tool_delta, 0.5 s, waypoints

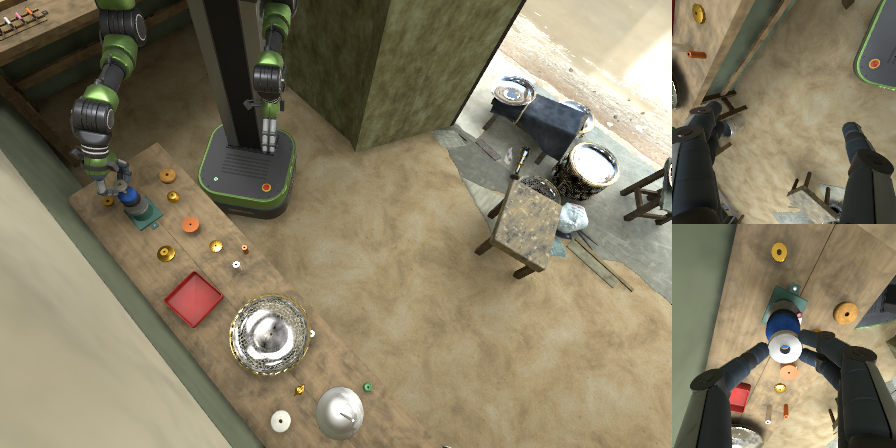R -552 1026 552, 0 100 -1, 27 1 96, 30, tips 0 -24 145, 12 23 146, -12 23 146. L -123 1068 777, -2 90 -43, 4 43 90, 126, tips 0 75 145, 12 -74 147, -12 -74 147. Base. Camera 1226, 8 91 40, 100 -9 0

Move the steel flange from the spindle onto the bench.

R558561518500500513485t500510497i500493498m500493498 L500500500 B500500500
